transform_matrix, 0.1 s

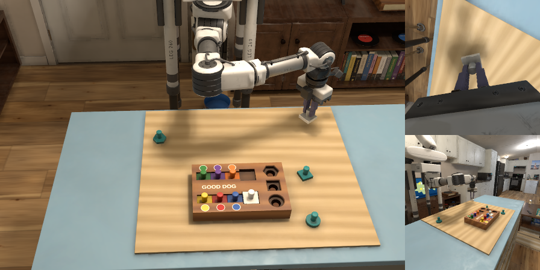R 494 320 89, 0 0 -100, 81 58 1, 17. Base. Camera 1606 -74 1093, -71 2 -71, 3 100 0
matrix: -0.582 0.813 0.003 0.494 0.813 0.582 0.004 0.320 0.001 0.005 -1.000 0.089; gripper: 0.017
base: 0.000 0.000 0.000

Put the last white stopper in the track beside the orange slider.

matrix: -0.509 0.861 0.004 0.531 0.861 0.509 0.004 0.285 0.001 0.005 -1.000 0.097; gripper: 0.007
